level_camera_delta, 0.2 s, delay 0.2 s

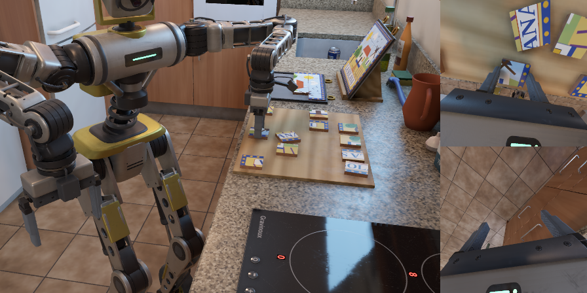R -275 512 654, 0 100 0, 72 0 69, 110. L 121 555 1157, 0 100 0, -20 0 -98, 55. Base. Camera 584, 1 47 88, 100 -1 0

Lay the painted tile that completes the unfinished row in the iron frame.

L500490500500500500493
